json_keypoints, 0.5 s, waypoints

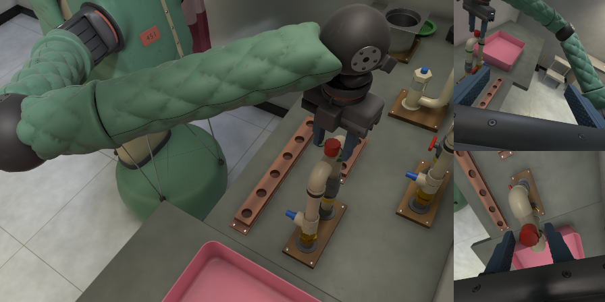R 831 -290 300, 0 0 -100, 99 -14 0, 44. L 560 39 454, 12 -96 -26, -97 -17 18, 110. Base. Camera 954 -723 817, -40 49 -77, 83 56 -8
{"right": {"points": [830.9, -289.1, 419.6, 799.3, -285.1, 299.5, 863.0, -294.4, 299.7]}, "left": {"points": [546.4, 153.5, 485.9, 497.5, 27.6, 466.4, 623.4, 49.5, 442.4]}, "base": [0.0, 0.0, 0.000]}

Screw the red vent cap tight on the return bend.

{"right": {"points": [830.6, -289.5, 419.8, 812.7, -315.9, 299.7, 849.6, -263.2, 299.9]}, "left": {"points": [546.6, 153.5, 485.9, 497.5, 27.7, 466.5, 623.2, 49.5, 441.9]}, "base": [-0.8, 0.0, 0.000]}
